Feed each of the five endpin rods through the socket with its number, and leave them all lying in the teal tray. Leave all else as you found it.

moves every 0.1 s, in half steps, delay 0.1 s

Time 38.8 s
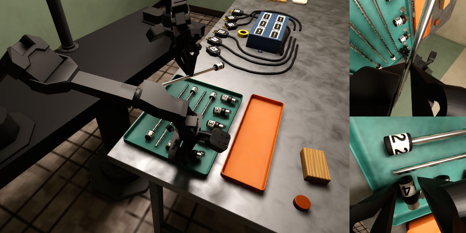C546 R513644353518598512533482593023 L510602393514561422539424447009

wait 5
R511456507499498492500
R513424507499500488500
R510396499
R503372492499500488500
R489366491499492490500
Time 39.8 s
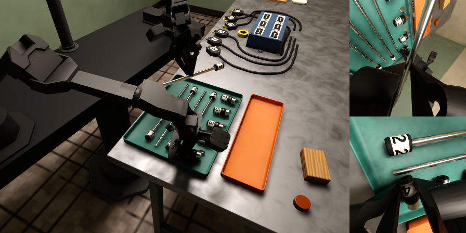C546 R512641354517598512533483593023 L510602393514561422539424447009

R469372493499482494500
R439378496500468498500
R410386501500458504500
R384390506503448506500
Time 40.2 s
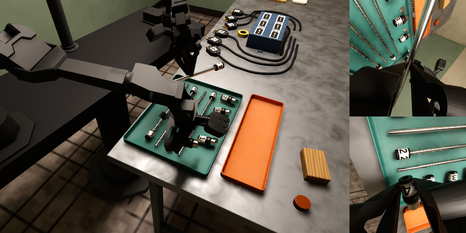C546 R506628354513598514522483596023 L510602393514561422539424447009

R368392509505442506500
R358396510509440505500
R354404509511438505500
R354414509513438505500
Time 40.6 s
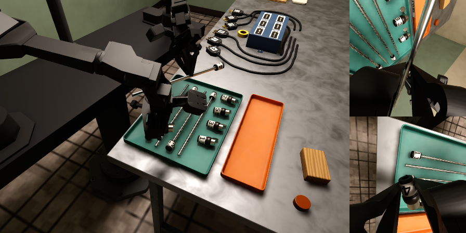C546 R488618355502598519495481598023 L510602393514561422539424447009

R356424511515440505500
R368434511516446502500
R385444514516454502500
R417454518514464501500
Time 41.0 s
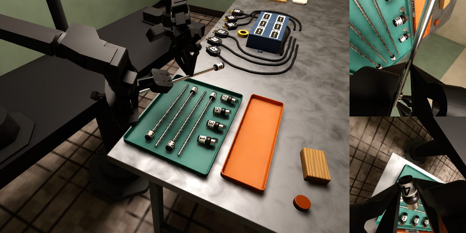C546 R463608357488596526460471587023 L510602393514561422539424447009

R450464525510472499500
R491474527
R519482528504492498500
R531484527
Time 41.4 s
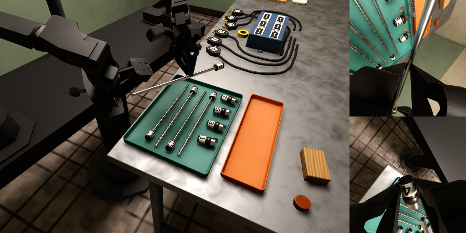C546 R456605360482594529450466579023 L510602393514561422539424447009

R532486523
hold
hold
hold
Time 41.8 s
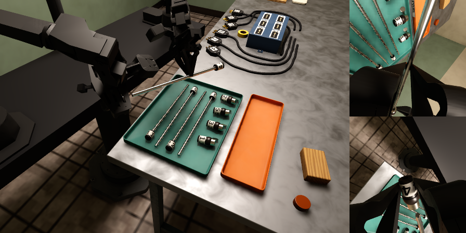C546 R459605362481594529449465579023 L510602393514561422539424447009

hold
R509486507
R511484509
R515484513
R518484514
R520486514
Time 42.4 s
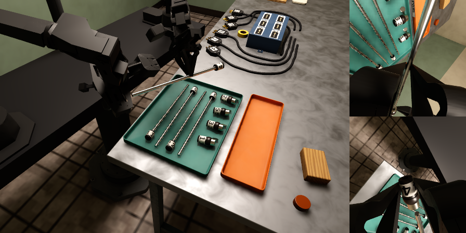C546 R460605363481594529449465579023 L510602393514561422539424448009

R518486514
R515486513
R513484511
hold
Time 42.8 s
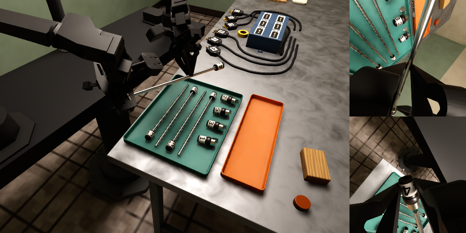C546 R461605364481594529449465579023 L510602393514561422539424448009

hold
hold
R513486507
R515484509 L495460490490500501500
R517484510
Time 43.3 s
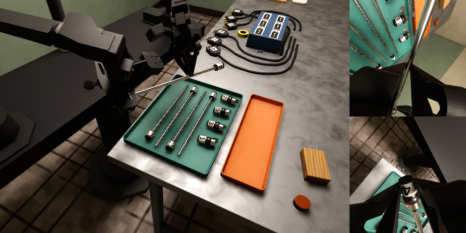C546 R462605365481594529449465579023 L510602393514561422539424448009

R517484512
R519484512
R517484512
R517484512
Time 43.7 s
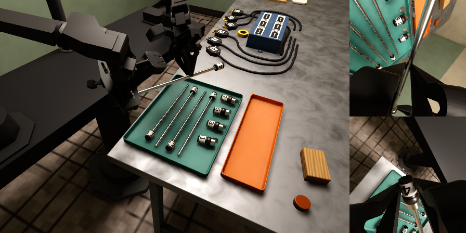C546 R464605365481594529449465579023 L510602393514561422539424448009

R517486512
R517486512
R518486514
hold
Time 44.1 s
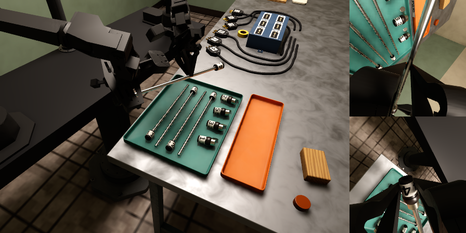C546 R465605366481594529449465579022 L510602393514561422539424448009

hold
R509484507
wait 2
R509484507 L491460491
R511482509 L489460489
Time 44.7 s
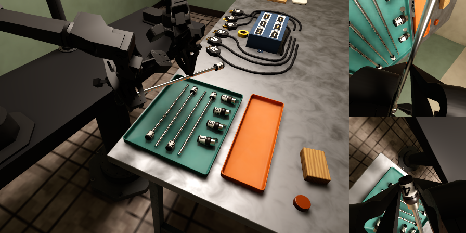C546 R466605367481594529449465579022 L510602393514561422539424448009

R515482513 L482460486
R520482516 L474458481
R524484520 L466458477
R527484523 L459458474
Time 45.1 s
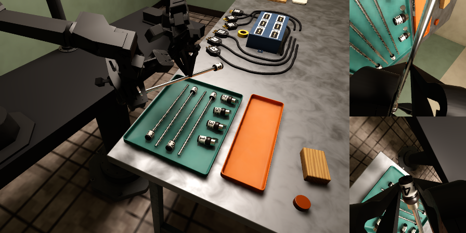C546 R468605368481594529450465579022 L508602392514561422539424448009

R531484525 L457456472
R531484525 L457456470
R531484525 L457454470490502501500
R530484523 L459456472
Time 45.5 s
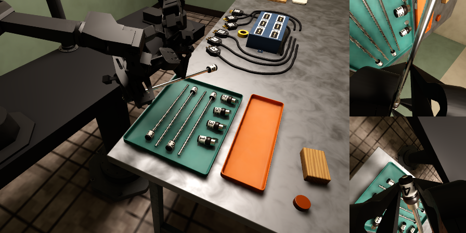C546 R471605370481594529449465579022 L502602389514561422539424448009

R532484523 L459456472
R532484523 L459454474
R532484523501500494500 L457454472
R531484525 L455454474
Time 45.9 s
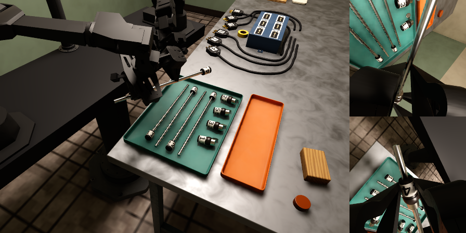C546 R475605373481594529449465579022 L497602386514561422539424447009

R529484523 L459454474
R526482521 L464454478
R522482518 L470454481
L478454484
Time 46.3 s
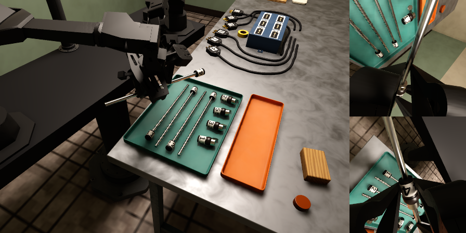C546 R479606375482594529449465579022 L493602383514561422539424447009

R511482511
hold
hold
hold
R507482507502500496513 L491454493
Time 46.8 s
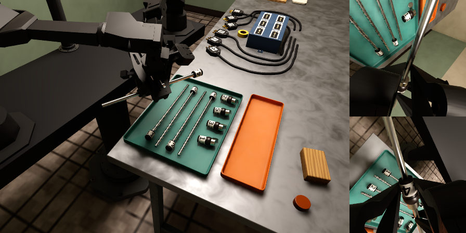C546 R480606376481594529449465579022 L492602383514561422539424447009

hold
R505482508
hold
R506478501 L491456495492500505500
R508472495 L490460499495498507500
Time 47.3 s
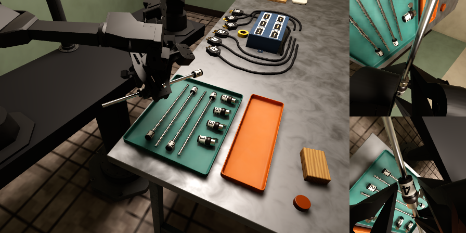C546 R480606376481594530450465579035 L492602383514561422539424447009

R513458487499504494500 L489470509503492512500
R516444478 L492482519512486517500
R522434476493512493500 L493500533523478528500
R526434481486520485500 L498518544532470537500
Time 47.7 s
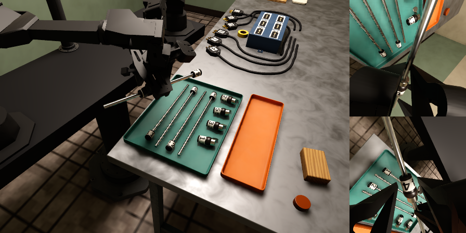C546 R480602375482594530450465579035 L492604385514566426544429445009

R531454491478532482503 L501532554539464544500
R534482499474540479500 L506540560541460550500
R533494507474538479500 L510544563542458554500
R523494510478530480500 L511550565542456558500
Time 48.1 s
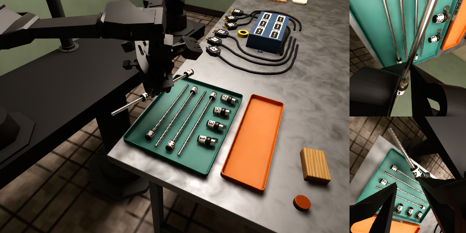C546 R486600372491597521464477591038 L490616395508586450569459441010

R515488507484520484500 L508542561536458557500
L504526556530464553500
L502522544521470546500
L501532532516476537500
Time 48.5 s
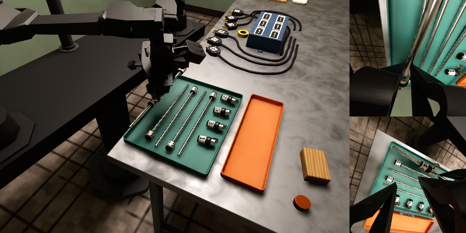C546 R488603373497599513474486596038 L491627406490595470588494452010

L502536518509484525500
L503534506
L502532498
L503528494
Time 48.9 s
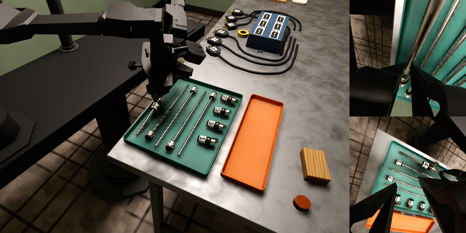C546 R488603372497599513474487596038 L491635409480595475591509460010

L503520494
L503510494
L503500494
hold
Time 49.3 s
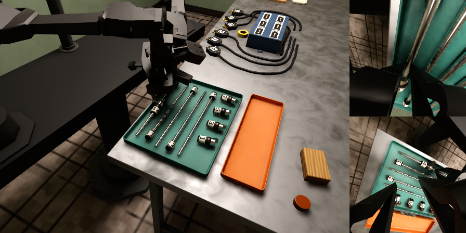C546 R488603372497599513474487596038 L491641409479595475591510460010

hold
hold
L504494496
L504500498498500500500
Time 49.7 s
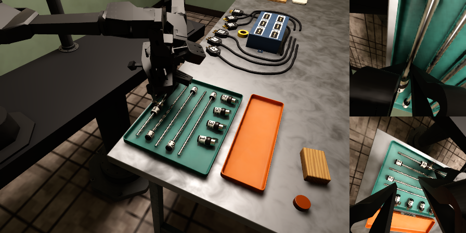C546 R488603372497599513474487596038 L491641409479595475591509460009

L504502498
L504500498
hold
hold
L504498498498500500513
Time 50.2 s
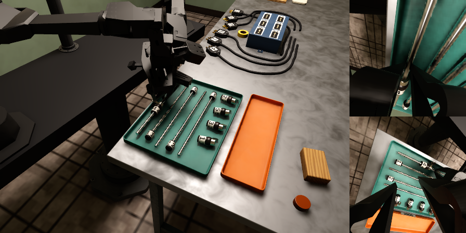C546 R488603372497599513474487596038 L491642409479595475591509460009

hold
hold
hold
L506472495
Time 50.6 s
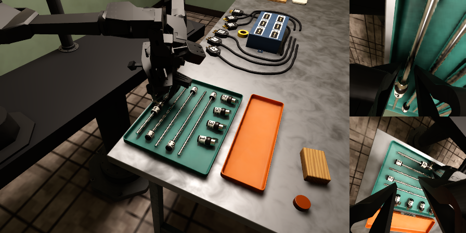C546 R488603372497599513474487596038 L491643410479595476591510460022

L510448495492502499500
R502468504499504490500 L514422499
R504472504497508488500 L518396502490498499500
R513480505490516485500 L525374508488496501500
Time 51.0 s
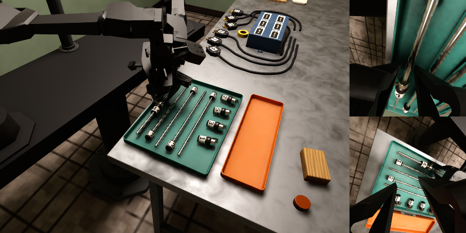C546 R489603372498599512476488596038 L491640411479595477591510459022

R521488506486524479500 L528368515486494501500
R535506510479532472500 L533364525484492502500
R552526517474540466500 L534356535482492500500
R569540527473544456500 L534354541480490500500
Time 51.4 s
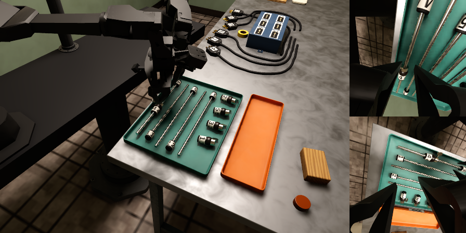C546 R493608372508600502492499600038 L495625415480594473592508461022

R583542542477542448500 L535358543480490500500
R592548559482536444500 L530376539480492500500
R600552574490528441500 L525400530482492500500
R607548588498522438500 L518424520
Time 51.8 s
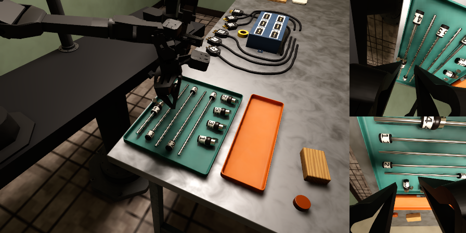C546 R506617379533593486518508598038 L499610421481592466593505464022

R617540599505516435500
R615532603514510436500
R611524599516504442500 L506462501
R599514584517500452500
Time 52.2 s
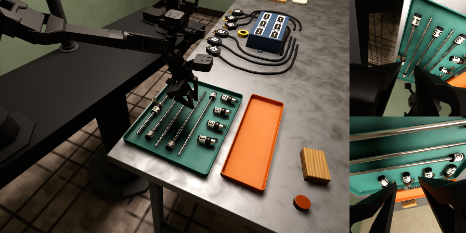C546 R523627394559580486528496596038 L500608422482592464593505464022

R583512562514498464500
R564506534510498475500
R547496509
R534484497
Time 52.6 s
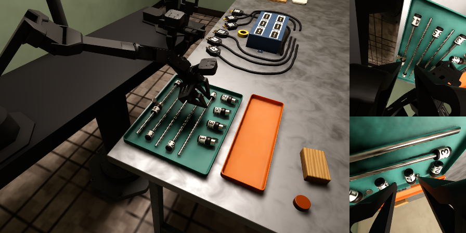C546 R532634401568573491526487596038 L500608422482592464593505464022

hold
hold
hold
hold
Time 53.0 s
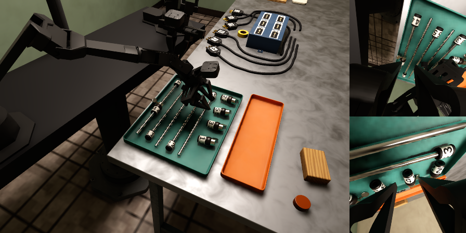C546 R533635400569572491527487595038 L500608422482592464593505464022

R514480497502500496500
R516490496500500498500
R523498494
R531500491
R539502490
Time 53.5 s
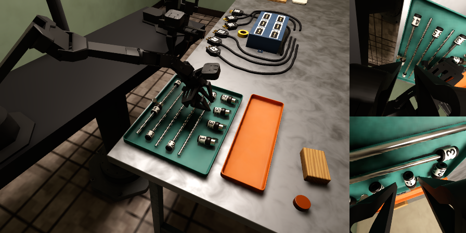C546 R534637400567573491526488596038 L500608422482592464593505464022

R543502490
R541498490
R535492492
R527486493
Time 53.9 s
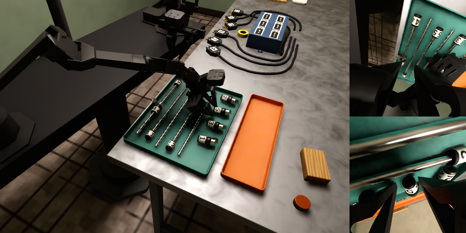C546 R539642400568573491526488596038 L500608422482592464593505465022

R519486492501500494462
hold
hold
hold
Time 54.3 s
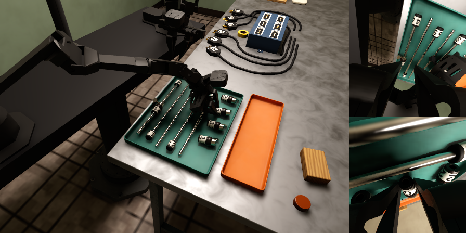C546 R540642399568572491526487596022 L500608422482592464593505465022

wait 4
R509456505503500494500
R509428511503498492500
R503400512
R495376511
R486358501503496492500
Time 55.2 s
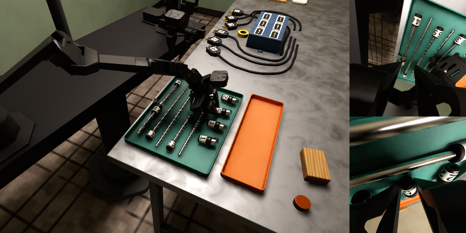C546 R540642399567573491526488596022 L500608422482592464593505465022

R469362493504492498500
R446384487505486506500
R426402479505482512500
R403412474510476515500
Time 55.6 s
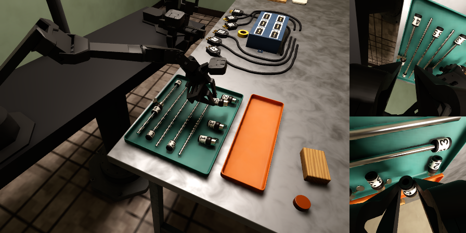C546 R535630400565576494522488597022 L500608423482592464593505465022

R387418471512472517500 L504466498
R375422473516470514500 L501476488494500497500
R369426473519470512500 L497488474495502492500
R367434475521472510500 L498506456498504484500
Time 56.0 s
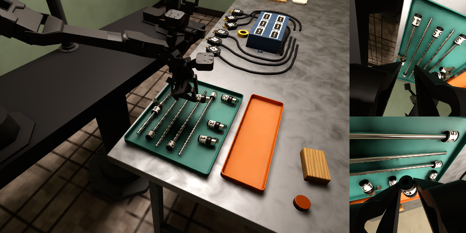C546 R515624395553585508506487599022 L500608422482592464593504465022

R365442476523474508500 L496528440502506476500
R365450478524476504500 L498548426503506468500
R365456478526478501500 L501562415502506460500
R369462479526482497500 L505562413500504460500
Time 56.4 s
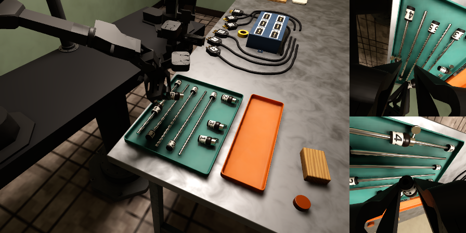C546 R493620392543587525491477597022 L501615414494595468593494463022

R375470479526486495500 L508556417498504462500
R390476481523492494500 L507542429495502470500
R408482485519496492500 L508532443494500479500
R435482491515498492500 L512516459
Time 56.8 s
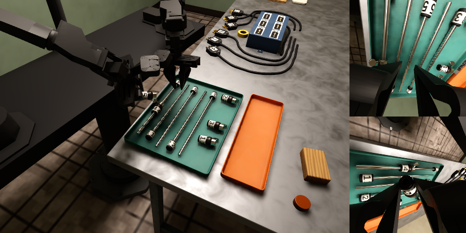C546 R473619389539583539482465592022 L503628404511595471589477460022

R457482494 L515502470491498493500
R479480496 L512490479492498497500
R491480495503502494500 L510480483
R500480496
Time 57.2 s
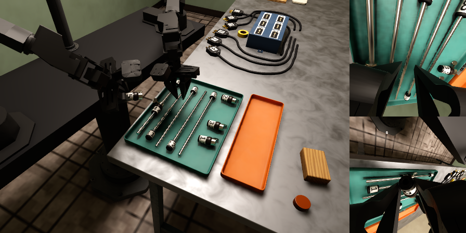C546 R466620388539581543481461590022 L504633401515594471588474460022

hold
L507474489
L509484491494498501500
L510496495496498500500
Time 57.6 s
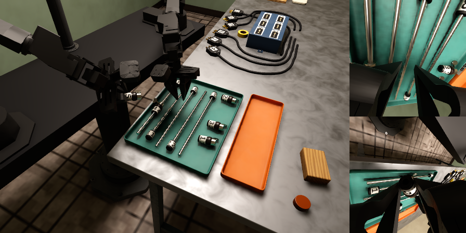C546 R465620388539581544482460590022 L504633400515594470588473461022

L512508495498498500500
L514522495
L515528490
L517528486
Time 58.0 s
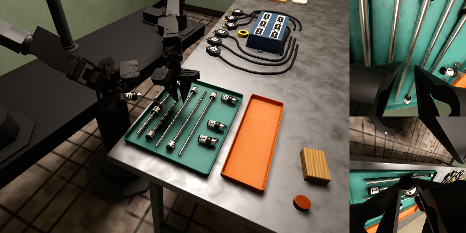C546 R465620388539581544482460590022 L505638400515595471588474460022

L515522486498498498500
L514512484496500498500
L512496483
L510488483494500499477
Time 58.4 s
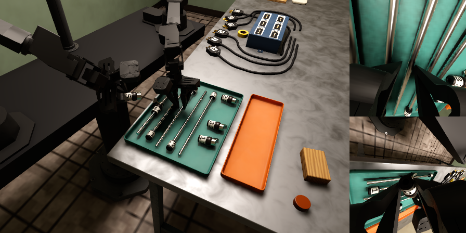C546 R465620388539581544482460590022 L506643400516595472588474460023

hold
hold
hold
hold
hold
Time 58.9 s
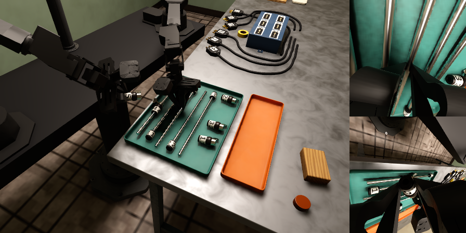C546 R465620388539581544482460590022 L506644399516595472588474460009

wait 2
R506476499503498490500 L504454483490500501500
R506472503507496485500 L502420478486500501500
R509468509512494481500 L496394480484502502500
R514464515516492476500 L494374484484504500500
R524464522515492474500 L507368493483508496500
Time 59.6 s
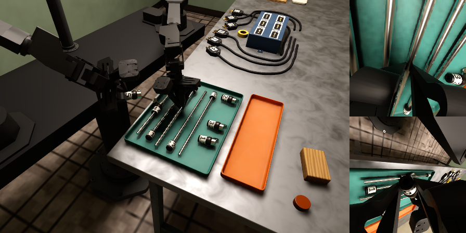C546 R466619389541578548476459588022 L506642399515595473588474460009

R535466527514492478500 L524364498483514492500
R543474524 L543374506480524486500
R548480521 L562390514480532482500
R546480517 L578396520476540478500
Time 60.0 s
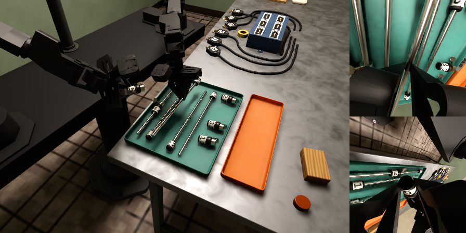C546 R469617392545571554469456584022 L507632400516594469584471454009

R538480516 L589394525473546477500
R527482511501500494500 L591392529469550475500
L589392529468552477500
L585394528466552477500
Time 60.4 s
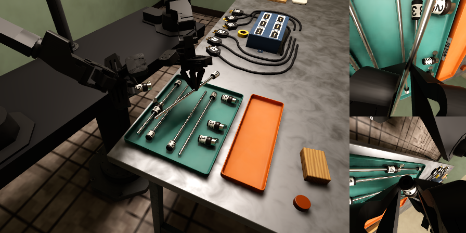C546 R473616394546570555469455584022 L520623405517588457562456435009

R513480505 L581398526466550479500
L573402523466544483500
L562408518469536487500
L541416510473526491500
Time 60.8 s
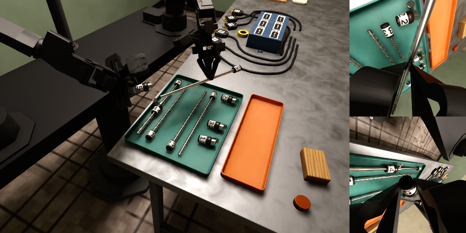C546 R474616394546570555469455584022 L530616409512582444538444426009

L518426502477518494500
L491442491
L474454483488506499500
L472458481
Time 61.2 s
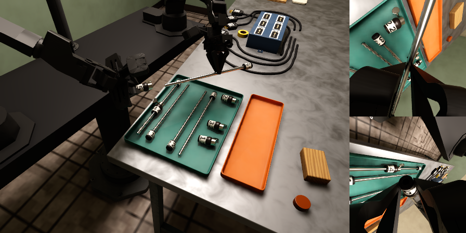C546 R474616394546570555469455584022 L535612411507577437527438427009

L470458481
hold
hold
hold
